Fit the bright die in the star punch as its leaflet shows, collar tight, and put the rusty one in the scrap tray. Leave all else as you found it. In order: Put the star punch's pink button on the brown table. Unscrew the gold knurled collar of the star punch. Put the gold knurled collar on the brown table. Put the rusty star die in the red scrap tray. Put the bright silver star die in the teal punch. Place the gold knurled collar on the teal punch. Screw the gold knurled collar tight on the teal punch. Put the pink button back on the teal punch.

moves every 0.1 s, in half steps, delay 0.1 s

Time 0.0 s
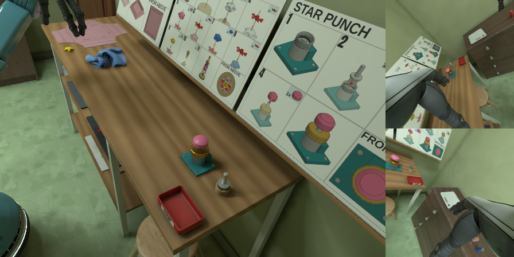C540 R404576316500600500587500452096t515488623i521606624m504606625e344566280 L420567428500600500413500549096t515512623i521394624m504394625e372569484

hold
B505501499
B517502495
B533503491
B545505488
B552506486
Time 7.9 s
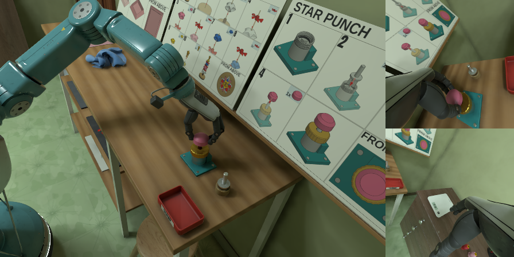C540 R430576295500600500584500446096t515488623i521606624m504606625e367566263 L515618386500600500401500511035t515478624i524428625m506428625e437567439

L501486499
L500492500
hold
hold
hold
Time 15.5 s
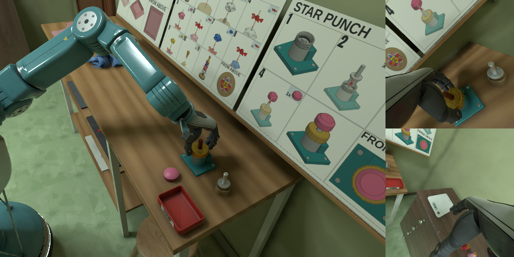C540 R430576295500600500584500446096t515488623i521606624m504606625e368566263 L515629386500600500420500440052t511487624i525421625m506420626e445567423

hold
L494500503
L467500510500502500500t501499500
L441500517e479498552
L429498506500504500500e477496548
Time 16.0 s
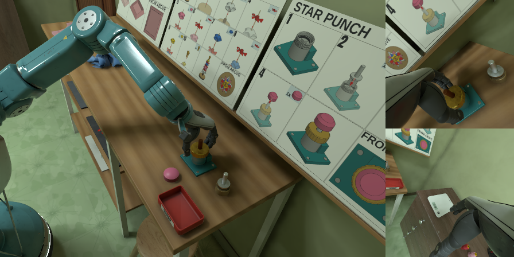C540 R430576295500600500584500446096t515488623i521606624m504606625e368566263 L513629387500600500420500440057t514489624i524417625m506418625e444567425

L435500483500506500500i499506501e483490523
L453500456i500509501
L479498436499506501500i501509500e511494463
L509500426499508501500i502507500e528512452
L535502434i503501500e537526449
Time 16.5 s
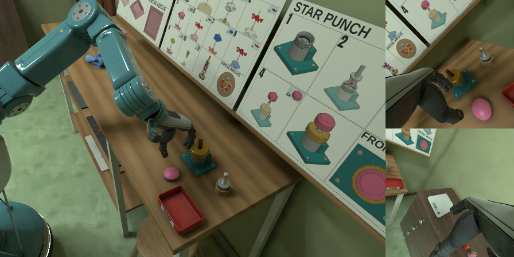C540 R430576295500600500584500446096t515488623i521606624m504606625e367566263 L499629382500600500418500442055t515489624i522421626m506418625e441565428

L554504455499506501500i501498500e534530455
L565506480499506501500i501497500m502495501e530536473
L562506514499506501500i500496500m501492501e521534499
L549506544500504500500i500498500m501491501
L523504565500504500500m500491501
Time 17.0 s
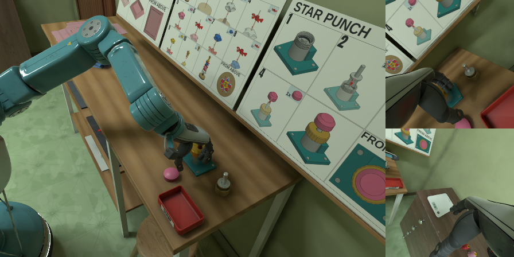C540 R430576294500600500584500446096t515488623i521606624m504606625e367566263 L510628372500600501416500446053t515489624i524419625m507423625e449572419

L496502578501504501500
L466500571
L446498551500502500500m497504500
L438500523500504500500m499504500
L438500494i498509500m499504499
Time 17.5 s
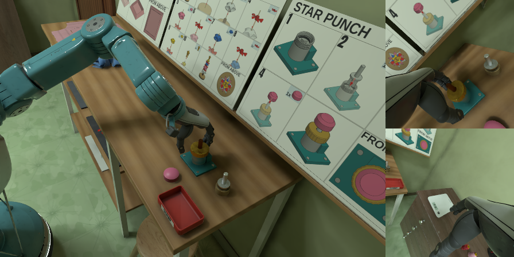C540 R430576295500600500584500446096t515488623i521606624m504606625e368566263 L511629388500600501414500449062t515489624i525411625m507413626e444575436

L451500462500504503500i499511500
L470498439500506503500i500510500
L500500426499508501500i501507499m500501500
L526502432500506500500i502501500
L547504451500506500500i502497500
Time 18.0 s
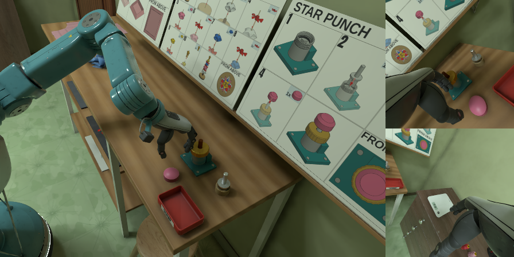C540 R430576295500600500584500446096t515488623i521606624m504606625e367566263 L500628380500600501412500453054t515489624i522422625m505419625e444572433

L564506473499506501500i502495500m502495501
L564506507499506501500m502492502
L552506538i500498500m501490502
L530504564500504500500m500491502
L504502578m499493501
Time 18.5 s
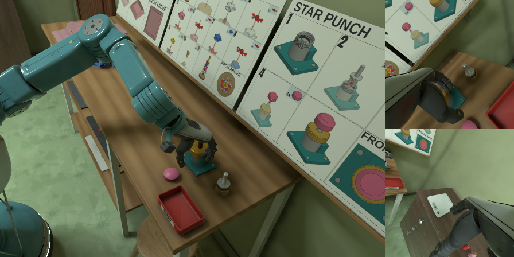C540 R430576295500600500584500446096t515488623i521606624m504606625e367566263 L513628375500600500410500457055t515489624i524418625m509420625e448572424

L474502574499502501500
L453500558499504501500m497503499e474526576
L438500531501504501500m498504499
L435500503501504501500i498509500m499504499
L448500467501506501500i500511501m500504500
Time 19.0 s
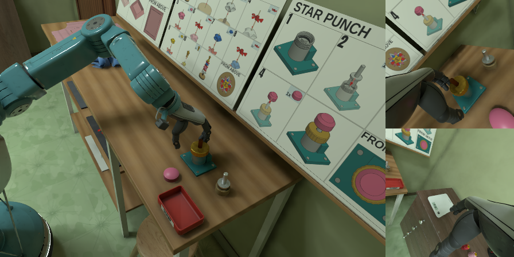C540 R430576295500600500584500446096t515488623i521606624m504606625e368566263 L506628391500600500408500460062t515489624i524410625m506414626e442578442

L466500443i501510501
L492500426499506501500i502506500
L518502425499506501500i502500500
L544504436499506501500i501497500
L565506455500506503500i501496500m502494500
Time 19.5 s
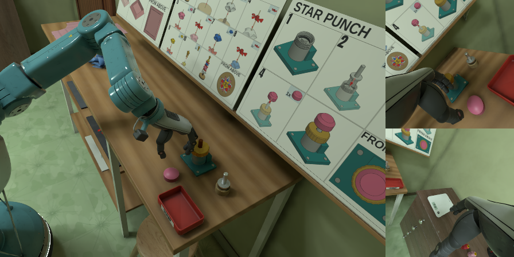C540 R430576295500600500584500446096t515488623i521606624m504606625e367566263 L500627378501600500407501463051t515489624i523423625m505422625e444573434

L583506496500506503500i500496500m502493501
L585504528499506501500m501494500
L555500530499504499500m500499500
L523500514m499501500
hold
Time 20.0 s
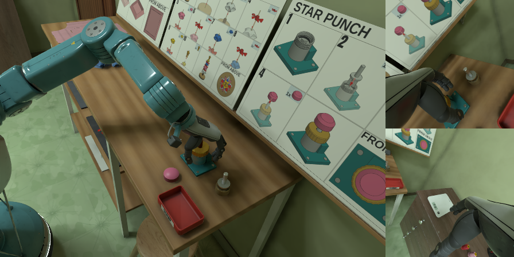C540 R430576295500600500584500446096t515488623i521606624m504606625e367566263 L518628376499600500406499467057t515489624i524418625m507416625e448574425

hold
L489500537500502500500
L477500574
L472498590500504500500
L465500581500504500500e469538588
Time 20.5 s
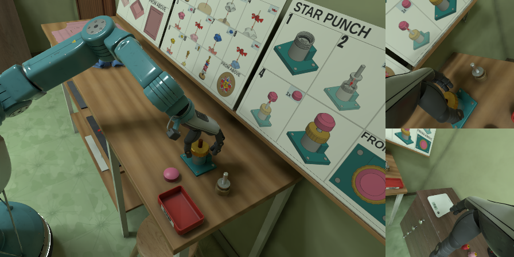C540 R430576295500600500584500446096t515488623i521606624m504606625e367566263 L516628384500600500405500468056t515489624i524418625m506417625e446576433

L438500542500504500500
L417500501500504500500
L426498460501504501500
L455500435501504501500
L489502424501504501500
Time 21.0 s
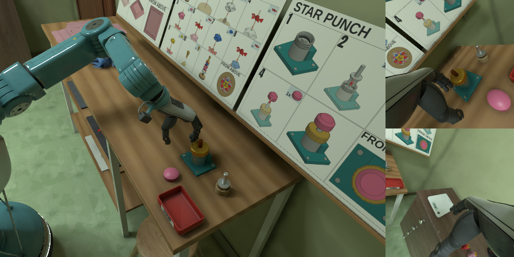C540 R430576295500600500584500446096t515488623i521606624m504606625e367566263 L500628391501600500404501472056t515489624i524418625m506417625e439581448

L514502421500506503500
L540502429i501498500
L562506446499506501500
L582508486m501494501
L585502526499504501500
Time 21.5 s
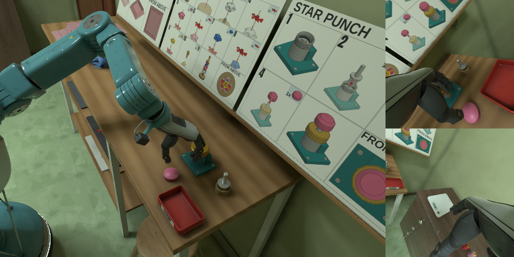C540 R430576295500600500584500446096t515488623i521606624m504606625e367566263 L505628374500600501403500475055t515489624i524418625m506420625e445573431

L552498561499504499500m500499500
L514498576499504499500m500501500
L496500555499504499500m500501500
hold
hold
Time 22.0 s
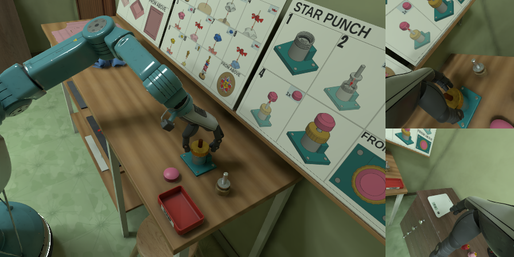C540 R430576295500600500584500446096t515488623i521606624m504606625e367566263 L515628386500600500402500479056t515489624i524418625m506417625e444578438

Lt500497500i500503500m500503500
Lt500495500i500505500m500505500
Lt500495500i500505500m500505500
Lt500495500i500505500m500505500
Lt500501500i500505500m500505500
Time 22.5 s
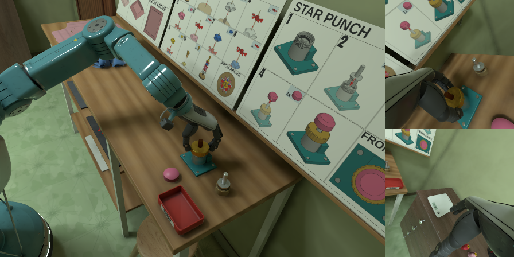C540 R430576295500600500584500446096t515488623i521606624m504606625e367566263 L515628386500600500402500479049t515485624i524422625m507422625e444578438

Lt500499500i500501500m500501500
Lt501492500i500503500m500503499
Lt501483498i499505499m500506498
Lt502479496i499508498m500509497
Li499509498
L500498500500496500500t501480496i499511498m500511497
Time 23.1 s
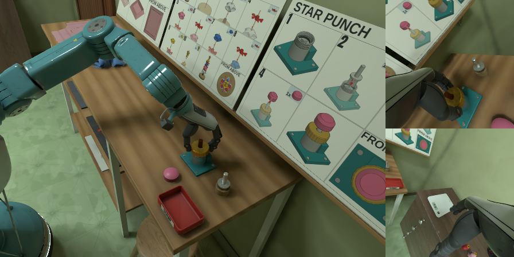C540 R430576295500600500584500446096t515488623i521606624m504606625e367566263 L515628386500600500402500479045t515483624i524423625m507424625e444578438

L501496501500484500500
L501494501500470500500e507490476
L500494500501462499500
L500496500501460499500
L500494500500460500500
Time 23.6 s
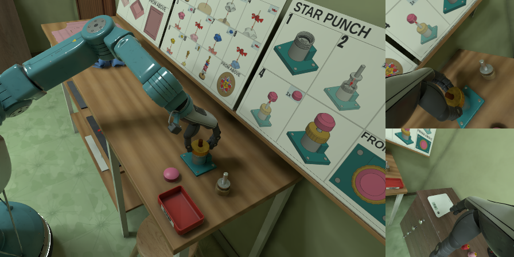C540 R430576295500600500584500446096t515488623i521606624m504606625e367566263 L516627386500600500409500458044t515483624i524424625m507424625e446576434

L500496500500460500500
L501496499500460500500
L500494500500464500500
L500482500500478500500
L500468500
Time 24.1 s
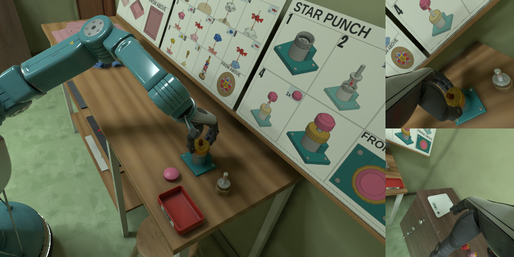C540 R430576295500600500584500446096t515488623i521606624m504606625e367566263 L516626386500600500429500430044t515483624i524424625m507424625e448573424

L500458500
L500456500
L500466500
L499478499
L500488500
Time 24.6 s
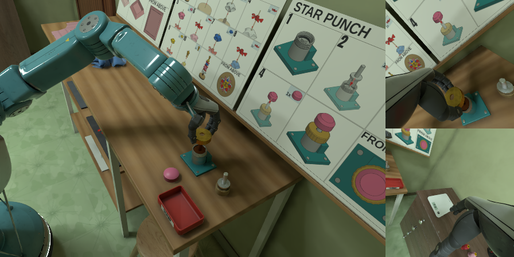C540 R430576295500600500584500446096t515488623i521606624m504606625e367566263 L515616386500600500430500429044t515483624i524424625m507424625e447569421

L500494500
hold
hold
hold
L483498500500504500500
L462498501500510500500
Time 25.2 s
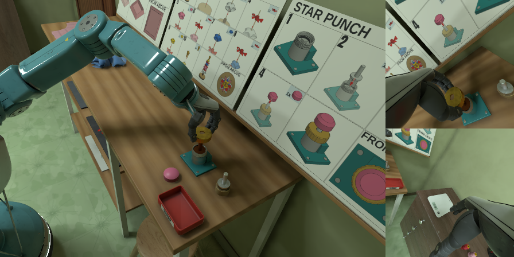C540 R430576295500600500584500446096t515488623i521606624m504606625e367566263 L515615386500600500429500429044t515483624i524424625m507424625e446569421

L434498504500518500500
L411500504501524501500e473508575
L401506503501530501500e472516579
L404516503500530500500
L428546504499522501500
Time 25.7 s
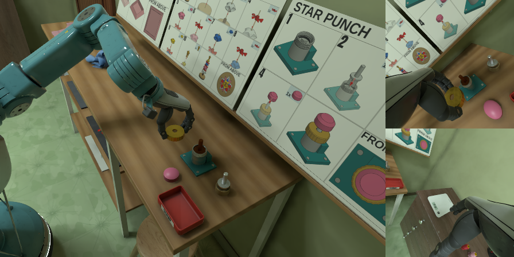C540 R430576295500600500584500446096t515488623i521606624m504606625e367566263 L495616387501600501416501445044t515483624i524424625m507424625e441570436

L456578504500510503500
L482592501
L493586499
L497566500
L499546501t501484497i499508499m499507498
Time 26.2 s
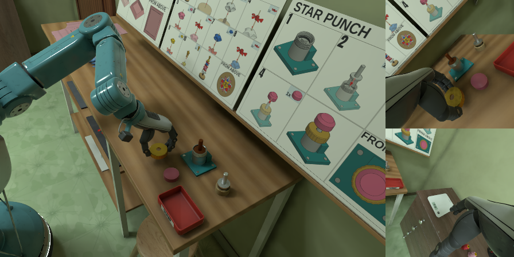C540 R430576295500600500584500446096t515488623i521606624m504606625e367566263 L486636388500600501413500451044t515483624i524424625m507424625e440577444

L500522500t500495500i500503500m500503500
L500506500t500501500i500499500m500499500
Lt500501500i500499500
Lt500501500i500498500m500498500
Lt500502500i500498500m500498500
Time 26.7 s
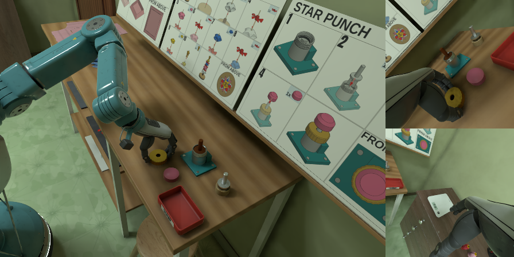C540 R430576295500600500584500446096t515488623i521606624m504606625e367566263 L486640388500600501413500451048t515486624i524422625m507423625e442579444

Lt500505500i500494500m500494500
Lt500506500i500494500m500493500
hold
Lt500502500
hold
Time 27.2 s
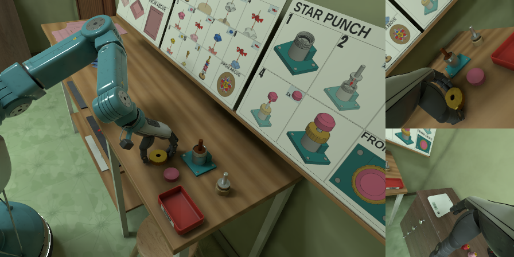C540 R430576295500600500584500446096t515488623i521606624m504606625e367566263 L486640388500600501413500451061t515491624i524416625m507415625e441579444

hold
L500484500
L500464500t500496500i500503500m500503500
L501436499t500491500i500509500m500508500
L501418499t500487500i500512500m500512500
L510408499t500489500i500512500m500512500e487474496
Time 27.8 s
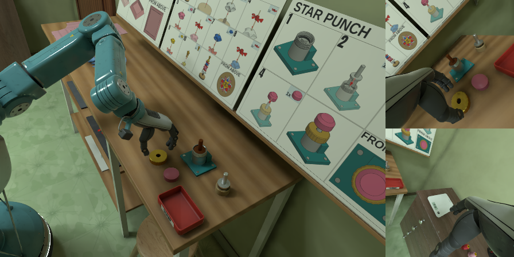C540 R430576295500600500584500446096t515488623i521606624m504606625e367566263 L487630388500600501413500451051t515486624i524421625m507420625e440577444

L524412499500502500500t500490500i499505500m500505500
L544438499503514497500t500497500i499505500m500505500
L562468497503528494500t500497500
L578492496503534492500i500502500
L588500497503532492500t501492498i500504499m500505498
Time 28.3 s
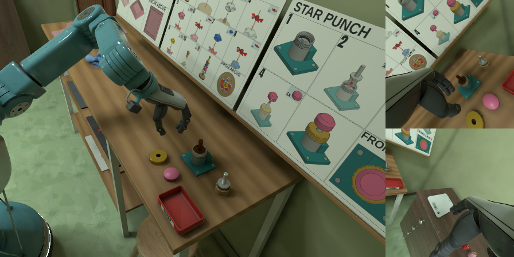C540 R430576295500600500584500446096t515488623i521606624m504606625e367566263 L497614387502600502407503463030t515476625i523431625m507430625e438572442

L579502497503528492500t500498500i500501500m500502500
L562502497501522493500t500501500i501500500m499500500
L541502499500516494500t500503501i500498501m500498501
L524502499
L511502500500504497500
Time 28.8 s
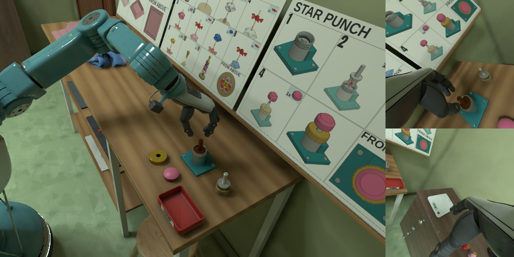C540 R430576295500600500584500446096t515488623i521606624m504606625e367566263 L514614386508600502402508483028t515475624i524432625m506432625e441574440

L506502500
L503502500
hold
hold
hold
L500510500t500498500i500502500m500501500
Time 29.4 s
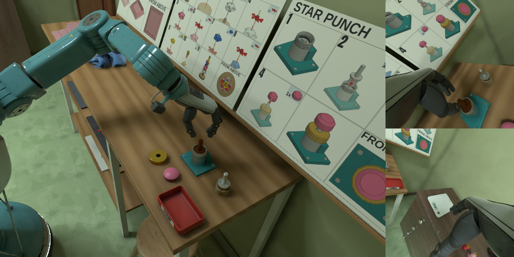C540 R430576295500600500584500446096t515488623i521606624m504606625e367566263 L515615386509600502402509484028t515475625i524431626m507432625e442574440

L499522499499500501500t500494499i500504499m500502499
L497536500t500497500i500503500m500502500
L500540500t500497500
L500538500t500495499i500503500m500502500
L500530500t500501500i501500500m500501500
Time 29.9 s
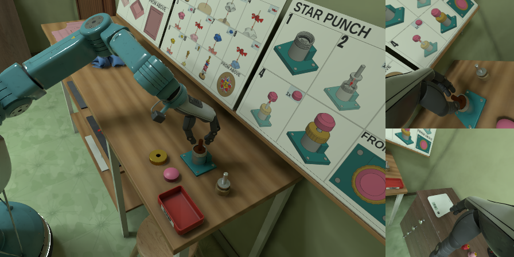C540 R430576295500600500584500446096t515488623i521606624m504606625e367566263 L515621386508600502402508484022t515471624i523434626m507433625e442577441

L500516500
Li500499500
hold
Lt500498500i500504500m500502500
Lt500495500i500506500m500505500
hold
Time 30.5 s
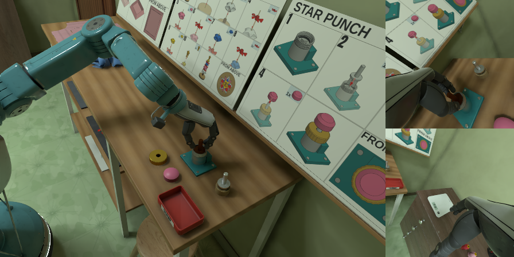C540 R430576295500600500584500446096t515488623i521606624m504606625e367566263 L515625386508600502402508484022t515472624i524435626m507435625e443578441

Lt500496500i500506500m500505500
Lt500496500i500506500m500505500
Lt500496500i500506500m500505500
Lt500496500i500501499m500505500
Lt500496500m500505500
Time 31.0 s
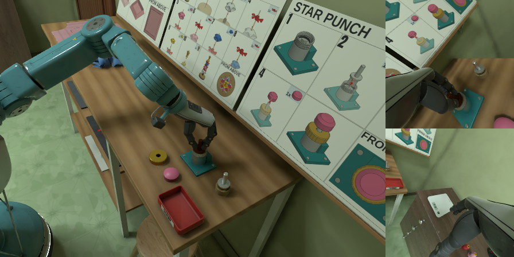C540 R430576295500600500584500446096t515488623i521606624m504606625e367566263 L515625386508600502402508484007t515465624i524444626m507442625e443578441

Lt500498499i499504499m500501499
Lt500494498i499507499m500502498
hold
Li499505498
L499498501
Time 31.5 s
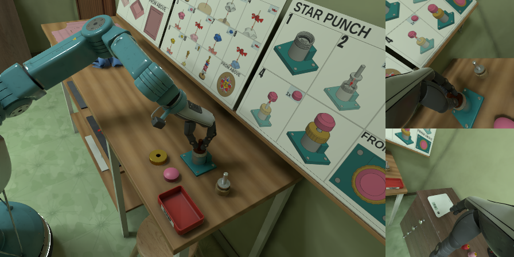C540 R430576295500600500584500446096t515488623i521606624m504606625e367566263 L515625386508600502402508484004t515463624i525446626m507444625e443578441

L500488500
L500476500
L500466500
L500462500
L500460500t501493498m499503499
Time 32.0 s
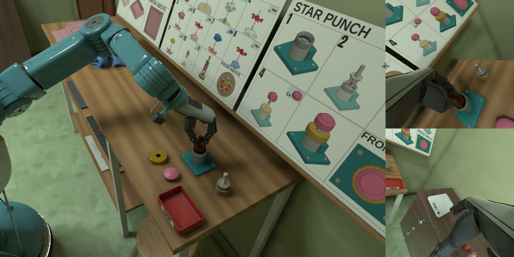C540 R430576295500600500584500446096t515488623i521606624m504606625e367566263 L515621386508600502402508484004t515464624i525446625m507444625e442577441

L500462500
L500472500t502492497i498504499
L500482500
L500490500
Lt501493498i499506498
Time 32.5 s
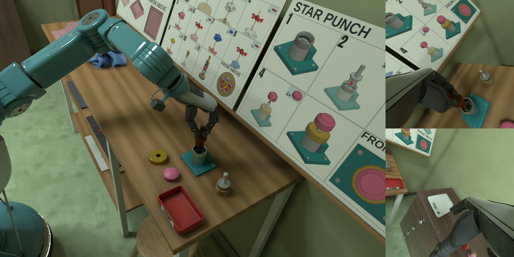C540 R430576295500600500584500446096t515488623i521606624m504606625e367566263 L515613386508600502402508484003t515463624i524446626m506444625e441574440

L500498500
hold
Lm500504498
hold
hold
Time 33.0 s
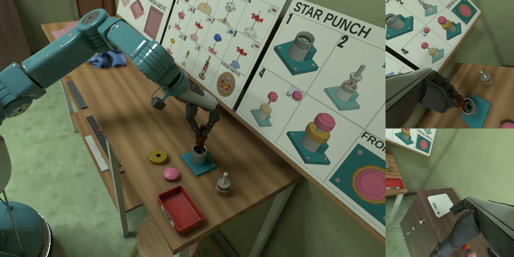C540 R430576295500600500584500446096t515488623i521606624m504606625e367566263 L515612386508600502402508484002t516463624i524447625m506444625e441573439

L494498483
L490498462
L483496438e513486462
L479496419
L475494407
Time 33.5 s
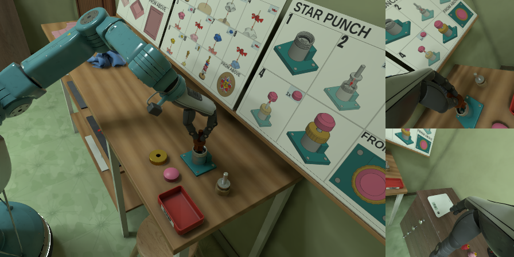C540 R430576295500600500584500446096t515488623i521606624m504606625e367566263 L513612379508600502402508484002t516463624i524447625m506444625e443571435

L473494400499502499500
L472494398
L475498401e517498424
L476524414e531528435
L482552434500500500500e535546453
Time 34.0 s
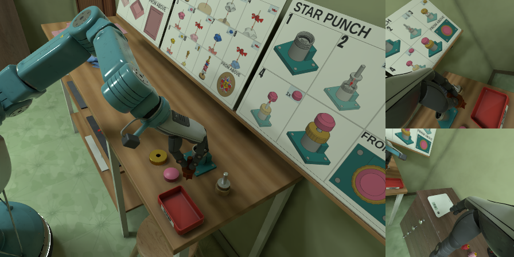C540 R430576295500600500584500446096t515488623i521606624m504606625e367566263 L506611353509600501402509485002t516463624i524447625m506444625e446566415

L490568462e527542476
L496570487e517530492
L499556499e511522500
L500538500t500494498i499503499m500503499
L500516500t500498500i500501500m500501500
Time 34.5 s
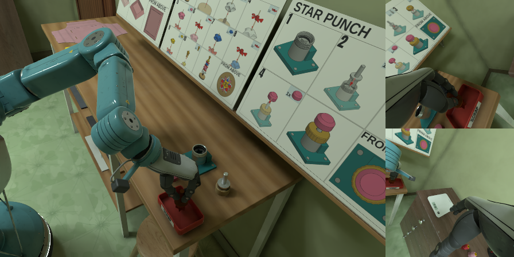C540 R430576295500600500584500446096t515488623i521606624m504606625e368566263 L503627344509600502402509485002t516463624i524447625m506444625e452575409

Lt500501500i500499500m500499500
Lt500502500i500499500m500499500
L501502501t500502500i500498500m500498500
Lt500502500i500497500m500498500
Lt500506500i500492500m500494500
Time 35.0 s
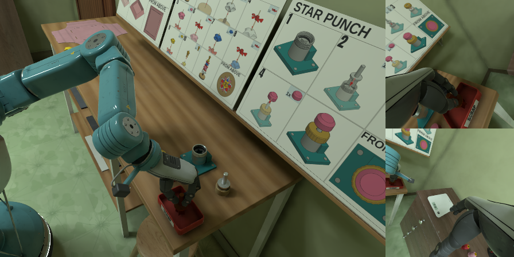C540 R430576295500600500584500446096t515488623i521606624m504606625e367566263 L503629344509600501402509485006t515465624i525445626m506442625e452576409

Lt500509500i499488499m500491499
Lt500507500i499490500m500492500
hold
hold
Lt500501500m501500500
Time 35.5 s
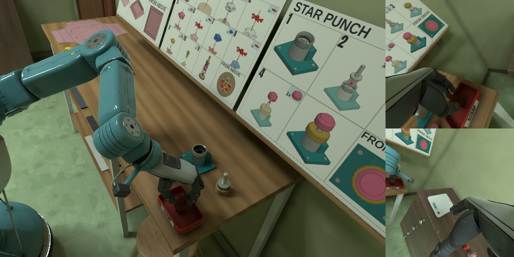C540 R430576295500600500584500446096t515488623i521606624m504606625e367566263 L504629344509600501402509485025t515473624i524433626m506433625e452576409

hold
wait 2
L500484500t500502500i500498500m500498500
L501464501
L508444506
L521438516
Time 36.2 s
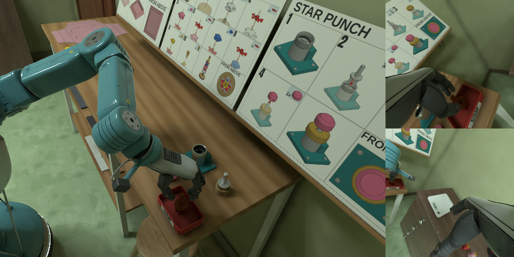C540 R430576295500600500584500446096t515488623i521606624m504606625e367566263 L504624344509600502402509485029t515475624i524431626m507431625e452575409

L547460535
L569488552
L581506561
L579508559
L566506550
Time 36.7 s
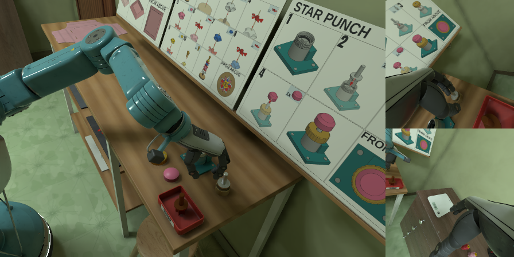C540 R430576295500600500584500446096t515488623i521606624m504606625e367566263 L519618355508600501402508485030t515475624i524431626m507431625e451575413

L551504540
L534502525
L520500514
L508502506
hold
